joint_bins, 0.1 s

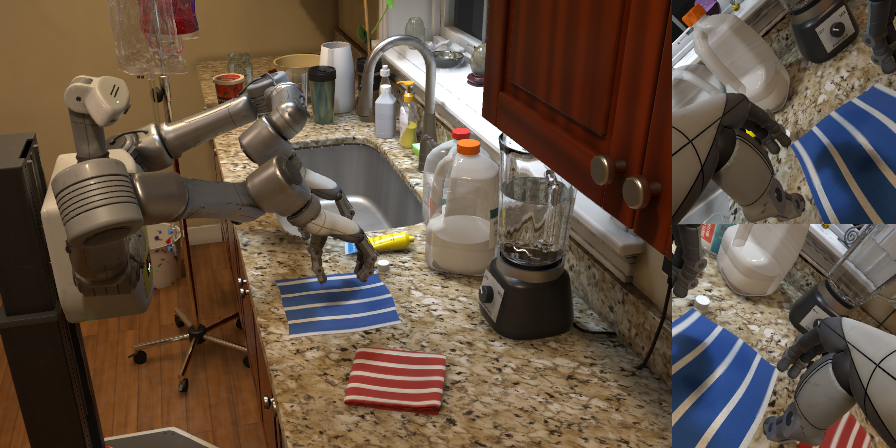R joints -4 130 15 141 84 -46 72, 493 -315 1031, 1 0 -100, 100 1 1, 55, tips 13 15 134, 24 86 136, 6 87 136, -11 87 131. L joints 108 24 -64 97 -108 98 -90, 498 -142 1030, 2 0 -100, -100 6 -2, 56, tips 13 -15 134, 25 -87 135, 6 -87 135, -11 -88 131. Torso joints 579. Camera 236 -1498 1730, 19 88 -44, 97 -22 -3

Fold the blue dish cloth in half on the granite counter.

128 128 128 128 128 128 128 135 128 128 128 128 128 128 128 128 128 128 128 128 128 128 128 128 128 128 128 138 128 128 128 128 128 128 128 128 128 128 128 128 121
